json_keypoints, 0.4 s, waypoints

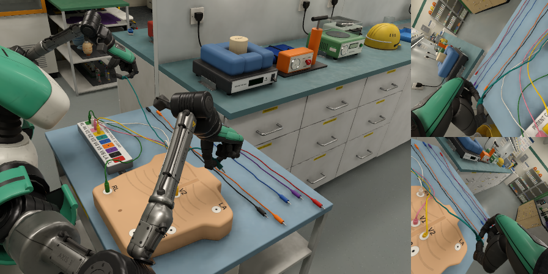R 503 -300 1039, 0 -9 -100, 95 30 -2, 1, tips 16 35 106, 18 58 108, 6 45 62, -10 44 56, -22 42 51. L 518 276 1044, -3 23 -97, -97 22 9, 1, tips 18 -35 106, 18 -58 108, 7 -45 62, -10 -43 56, -22 -42 51. Base. Camera 95 -792 1523, 51 68 -53, 82 -57 5
{"right": {"points": [502.9, -288.8, 1158.8, 493.2, -302.9, 1039.5, 513.4, -296.6, 1039.0], "thumb": [16.4, 35.5, 106.3], "index": [18.5, 58.0, 107.7], "middle": [6.5, 45.3, 62.4], "ring": [-9.9, 43.5, 55.5], "little": [-21.9, 41.9, 50.8]}, "left": {"points": [521.8, 247.7, 1160.9, 507.4, 278.0, 1045.2, 528.0, 273.5, 1043.4], "thumb": [18.2, -35.2, 106.5], "index": [18.4, -57.5, 108.2], "middle": [6.5, -45.1, 62.3], "ring": [-10.0, -43.2, 56.0], "little": [-21.9, -41.9, 50.7]}, "base": [0.0, 0.0, 0.000]}

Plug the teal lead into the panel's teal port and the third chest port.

{"right": {"points": [449.5, -311.7, 1144.6, 432.6, -292.2, 1026.9, 451.9, -287.0, 1026.7], "thumb": [18.5, 48.4, 99.2], "index": [20.8, 46.0, 100.6], "middle": [6.5, 44.4, 62.9], "ring": [-10.0, 43.8, 55.3], "little": [-21.5, 41.9, 50.8]}, "left": {"points": [464.6, 258.3, 1154.4, 438.9, 254.6, 1036.8, 457.6, 247.8, 1034.7], "thumb": [19.7, -48.3, 99.3], "index": [21.4, -44.7, 100.2], "middle": [6.5, -44.2, 62.9], "ring": [-10.2, -42.8, 55.6], "little": [-21.3, -42.4, 50.4]}, "base": [0.1, -0.1, 0.000]}
